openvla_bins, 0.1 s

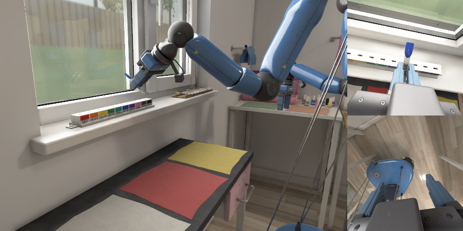R 606 -46 1341, -4 98 20, 69 -11 72, 87. L -124 -108 812, -65 56 51, 50 -20 84, 11. Base. Camera 1163, 0 -97 -23

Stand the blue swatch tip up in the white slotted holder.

128 128 128 128 128 128 236 126 128 128 133 127 134 24 128 128 128
